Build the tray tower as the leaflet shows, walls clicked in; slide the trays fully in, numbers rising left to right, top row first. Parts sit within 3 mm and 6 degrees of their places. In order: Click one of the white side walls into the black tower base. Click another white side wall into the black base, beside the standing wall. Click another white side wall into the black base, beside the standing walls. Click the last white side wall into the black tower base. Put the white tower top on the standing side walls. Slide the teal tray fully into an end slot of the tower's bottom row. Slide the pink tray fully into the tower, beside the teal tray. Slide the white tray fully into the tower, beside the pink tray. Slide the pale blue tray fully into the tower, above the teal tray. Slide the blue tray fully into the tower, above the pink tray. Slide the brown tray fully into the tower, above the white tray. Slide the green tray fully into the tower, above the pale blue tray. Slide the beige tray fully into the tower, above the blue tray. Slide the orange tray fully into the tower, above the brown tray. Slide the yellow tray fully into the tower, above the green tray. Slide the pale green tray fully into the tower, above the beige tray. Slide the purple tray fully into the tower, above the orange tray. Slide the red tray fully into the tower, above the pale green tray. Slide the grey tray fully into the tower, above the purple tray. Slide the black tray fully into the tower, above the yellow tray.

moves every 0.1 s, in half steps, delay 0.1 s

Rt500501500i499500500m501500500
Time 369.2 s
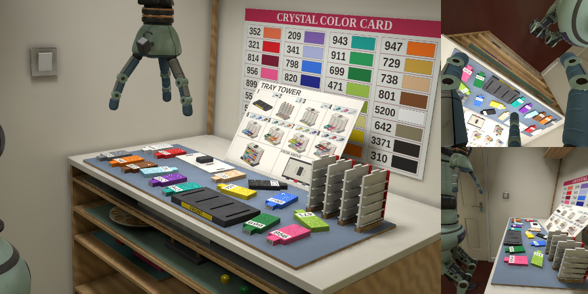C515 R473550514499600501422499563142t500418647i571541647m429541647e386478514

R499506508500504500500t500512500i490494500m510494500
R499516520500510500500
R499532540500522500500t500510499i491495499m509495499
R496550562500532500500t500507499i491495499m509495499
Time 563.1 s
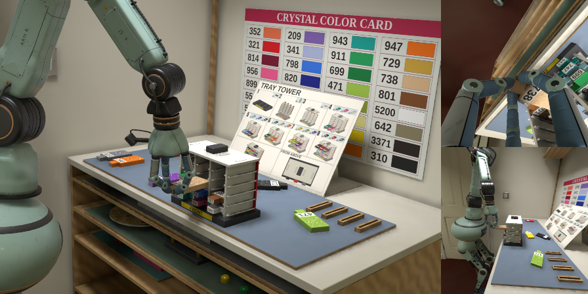C515 R477607552507599508569489572014t500490641i517505645m483505644e414483563

hold
hold
R501500504500504498500
R504500513502506498500
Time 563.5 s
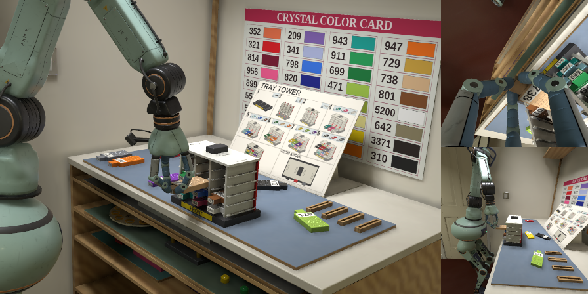C515 R477607552507599508569489572014t500490641i517505645m483505644e414483563

R509500523502508498500
R514502528502510498500t500505498i472494484
R524502533502508498500
R530502534502504498500m527493484
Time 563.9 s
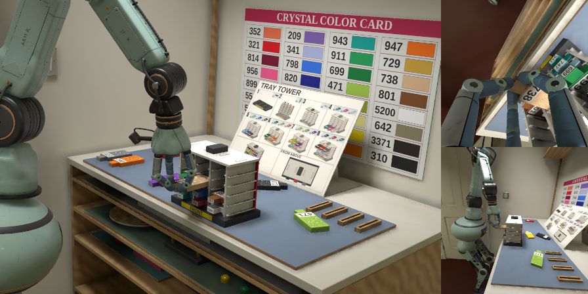C515 R479607557509599509573488567014t500490641i517505645m483505644e414483564

R527502528503502496500t500505497
R520502517
R511500508502500498500
hold
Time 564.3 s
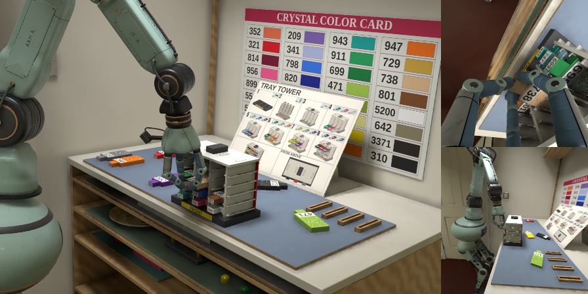C515 R485608562511599509574486565014t500490641i517505645m483505644e417484565

hold
hold
R502500502t500502499i486495493m514496493
R505500505t500500501i499500500m501500500
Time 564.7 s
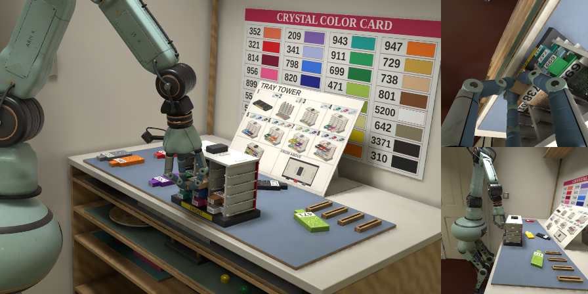C515 R486608563511599510574485565014t500490641i517505645m483505644e418484565

R505500507t500498500i502501500m498501500
R505500505t500496500i503502500m497502500
R503500504t500491501i504504500m496504500
R502500500t500489503i504506501m495506501
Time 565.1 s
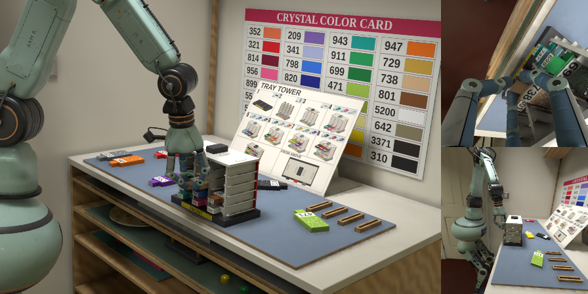C515 R487608564511599510574485565019t500488642i519506645m481506645e418484566

R491502489t500490504m497505501
R483502478502500498500i501504501m499503501
R479502473t500496502m500502501
R481502473503500496500
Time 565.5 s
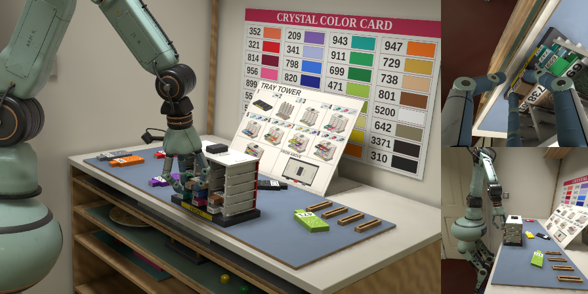C515 R485608562511599511574484565034t500476646i523512646m477512646e417484565

R488502484
hold
Rt500499500
R500500500
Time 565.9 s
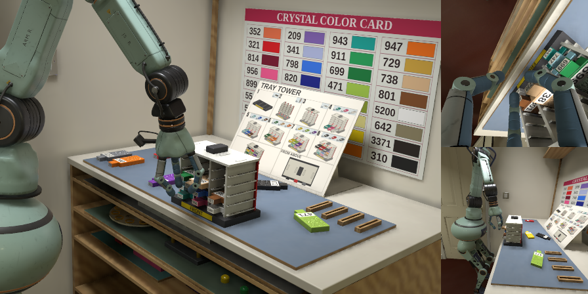C515 R482609558513598512574482565036t500474646i523513647m477513647e416483564

R500500498
R509500491
R518500484502500498500
R523500493
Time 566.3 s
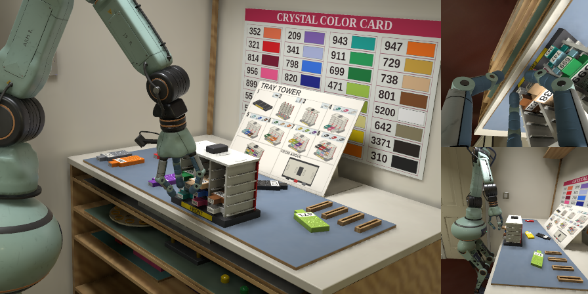C515 R484609557513598512574482565037t500473646i523513647m477513647e416483564

R523500507
R522500515
R520500517
R514500514
